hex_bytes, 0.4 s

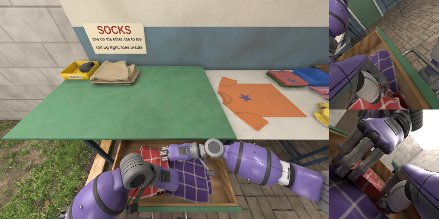R 9 539 178, -47 87 17, -88 -46 -10, 0, tips 16 43 123, 21 58 125, 4 57 125, -13 55 122. L 10 541 67, -5 100 0, -100 -5 -1, 0, tips 10 -48 120, 23 -54 125, 4 -61 127, -12 -55 122. Base. Head 0 48. Camera 1282, 0 74 67, 100 0 0

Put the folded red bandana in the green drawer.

7F57FB7D78C18047F3C877FD78C8047FE85D8027FF84880280084C7FF8017E87F381A8027FEC5B7FA8FB82D8087668197FE79980F8047B87FD800800800800800
